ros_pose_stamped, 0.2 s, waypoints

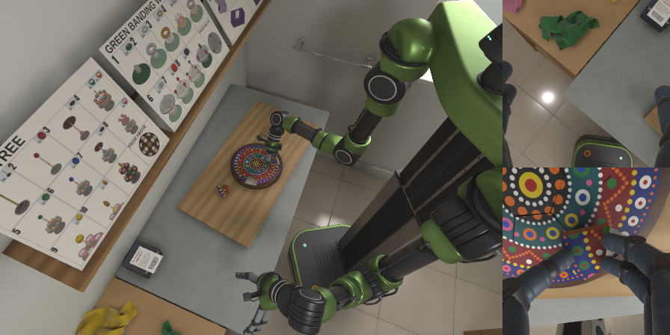R 349 -430 76, -1 -1 -100, -57 -82 2, 25, tips 0 -20 145, 12 23 147, -12 20 147. L 575 259 435, 57 4 -82, 7 -100 0, 126, tips 0 75 145, 12 -74 147, -12 -74 147. Base. Camera 579 374 1357, -8 -51 -86, -99 15 0
right_pose: {position: {x: 0.3492, y: -0.4301, z: 0.0758}, orientation: {x: 0.955, y: -0.298, z: -0.005, w: 0.007}}
right_gripper: {position: 0.0250}
right_thumb: {thumb_x: 0.0000, thumb_y: -0.0205, thumb_z: 0.1454}
right_index: {index_x: 0.0115, index_y: 0.0232, index_z: 0.1471}
right_middle: {middle_x: -0.0115, middle_y: 0.0200, middle_z: 0.1466}
left_pose: {position: {x: 0.5754, y: 0.2592, z: 0.4353}, orientation: {x: -0.954, y: -0.035, z: -0.299, w: 0.012}}
left_gripper: {position: 0.1261}
left_thumb: {thumb_x: 0.0000, thumb_y: 0.0752, thumb_z: 0.1454}
left_index: {index_x: 0.0115, index_y: -0.0741, index_z: 0.1465}
left_middle: {middle_x: -0.0115, middle_y: -0.0741, middle_z: 0.1465}
base: {forward: 0.0000, left: 0.0000, turn_left: 0.000}

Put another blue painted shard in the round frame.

right_pose: {position: {x: 0.4443, y: -0.3553, z: 0.0753}, orientation: {x: 0.960, y: -0.279, z: -0.001, w: -0.001}}
right_gripper: {position: 0.0102}
right_thumb: {thumb_x: 0.0000, thumb_y: -0.0113, thumb_z: 0.1422}
right_index: {index_x: 0.0115, index_y: 0.0143, index_z: 0.1445}
right_middle: {middle_x: -0.0115, middle_y: 0.0130, middle_z: 0.1443}
left_pose: {position: {x: 0.5754, y: 0.2593, z: 0.4353}, orientation: {x: -0.954, y: -0.035, z: -0.298, w: 0.011}}
base: {forward: 0.0004, left: 0.0005, turn_left: 0.000}
